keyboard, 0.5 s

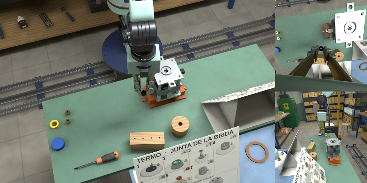R -6 1066 679, -1 100 -3, 100 1 4, 21. Base. Camera 1286, -2 85 53, 100 3 0

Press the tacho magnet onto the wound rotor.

> d68 r53 w77 x8
